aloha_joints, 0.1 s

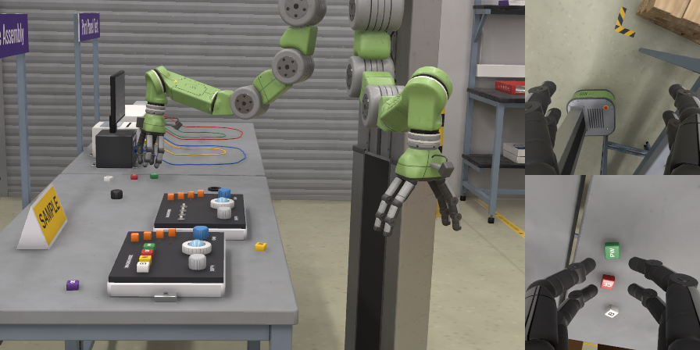R joints 44 8 30 68 143 124 2, 444 -517 54, 14 1 -99, -3 100 0, 38, tips 18 -27 147, 18 27 147, -18 27 147, -18 -27 146. L joints 73 -9 69 49 127 140 -129, 213 614 128, 0 0 -100, 100 -5 0, 126, tips 18 74 147, 18 -74 147, -18 -74 147, -18 74 147. Torso joints 810. Base. Camera 1051 1829 518, -38 -90 -20, -92 39 2
[1.268, -0.153, 1.199, 0.849, 2.210, 2.438, -2.252, 1.00, 0.018, 0.074, 0.147, 0.018, -0.074, 0.147, -0.018, -0.074, 0.147, -0.018, 0.074, 0.147, 0.775, 0.140, 0.517, 1.180, 2.491, 2.165, 0.036, 0.30, 0.018, -0.027, 0.147, 0.018, 0.027, 0.147, -0.018, 0.027, 0.147, -0.018, -0.027, 0.146, 0.810, 0.000, 0.000, 0.000]

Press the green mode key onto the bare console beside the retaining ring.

[1.268, -0.153, 1.198, 0.850, 2.210, 2.437, -2.252, 1.00, 0.018, 0.074, 0.147, 0.018, -0.074, 0.147, -0.018, -0.074, 0.147, -0.018, 0.074, 0.147, 0.776, 0.145, 0.494, 1.175, 2.513, 2.120, 0.051, 0.30, 0.018, -0.027, 0.146, 0.018, 0.026, 0.146, -0.018, 0.026, 0.147, -0.018, -0.027, 0.146, 0.810, 0.000, 0.000, 0.000]
